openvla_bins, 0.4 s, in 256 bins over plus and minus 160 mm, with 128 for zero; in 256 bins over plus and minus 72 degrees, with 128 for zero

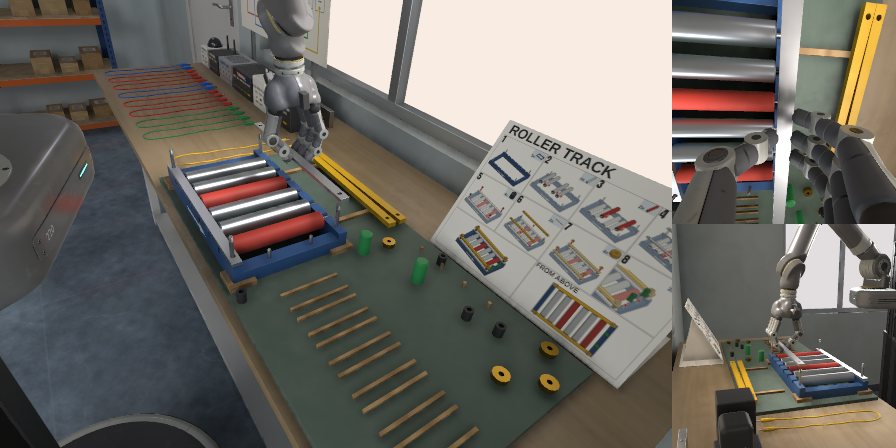R -93 -163 901, -1 78 62, 84 -34 43, 14, tips 0 -19 175, 30 18 178, 0 18 178, -30 18 178. Base. Camera 1363, 8 -81 -58

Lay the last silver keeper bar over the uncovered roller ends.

127 132 131 128 128 128 0 128 128 128 128 128 128 128 128 128 128 128 128 128 128 128
